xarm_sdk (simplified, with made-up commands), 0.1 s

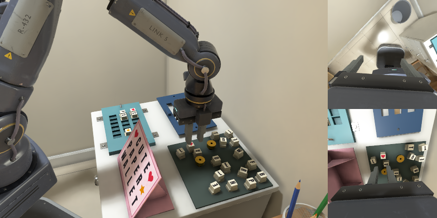R 360 -524 797, -1 1 -100, 70 -71 -1, 23. L 368 168 958, 0 0 -100, 0 -100 0, 110. Base. Camera -94 -667 1226, 72 37 -58, 46 -89 -1
right.set_servo_cartesian([360.2, -524.0, 796.9, -179.4, -0.1, 44.5])
right.set_gripper_position(177)
left.set_servo_cartesian([368.1, 167.6, 958.3, -180.0, 0.1, 0.0])
left.set_gripper_position(850)
base.move(0.0, 0.0, 0.0)

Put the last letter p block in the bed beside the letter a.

right.set_servo_cartesian([348.1, -587.7, 797.0, -179.7, 0.0, 44.5])
left.set_servo_cartesian([368.1, 167.7, 958.3, -179.9, 0.1, 0.0])
